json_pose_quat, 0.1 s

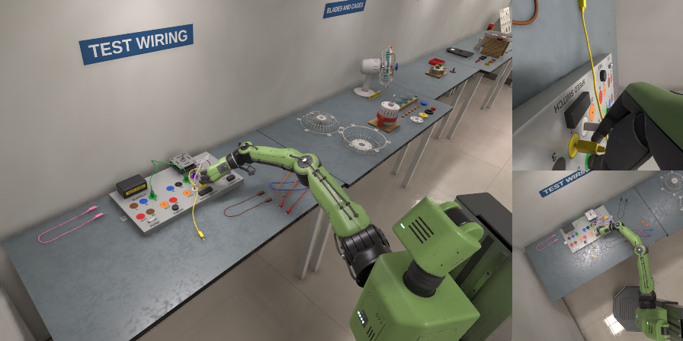R 439 -754 61, 55 -52 -66, 71 70 5, 5, tips 10 32 123, 16 60 126, 6 45 62, -10 43 56. Base. Camera 545 339 957, -23 -76 -61, -97 22 9
{"arm": {"position": [0.439, -0.754, 0.061], "rotation": [0.389, 0.360, 0.836, -0.140], "gripper": 0.005, "thumb": [0.010, 0.032, 0.123], "index": [0.016, 0.060, 0.126], "middle": [0.006, 0.045, 0.062], "ring": [-0.010, 0.043, 0.056]}, "base": [0.000, 0.000, 0.000]}

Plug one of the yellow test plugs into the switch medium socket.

{"arm": {"position": [0.439, -0.754, 0.071], "rotation": [0.393, 0.359, 0.836, -0.133], "thumb": [0.010, 0.033, 0.123], "index": [0.015, 0.061, 0.126], "middle": [0.006, 0.045, 0.063]}}
